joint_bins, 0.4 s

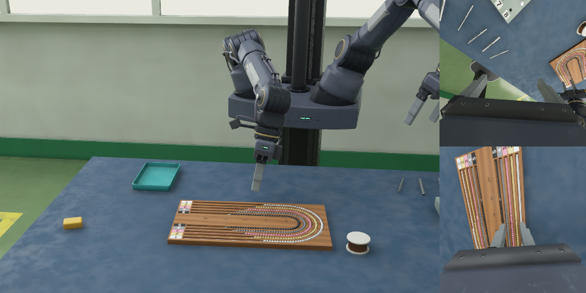R joints -21 85 1 27 -37 65 112, 713 17 892, 30 -12 -95, -94 -20 -27, 30. L joints 20 37 -10 60 5 87 26, 511 409 1045, -7 -36 -93, 82 -56 16, 110. Torso joints 559. Camera 1914 296 1494, -89 -28 -37, -30 96 -1

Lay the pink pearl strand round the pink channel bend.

120 111 147 132 153 177 121 69 128 128 128 128 128 128 128 255 128
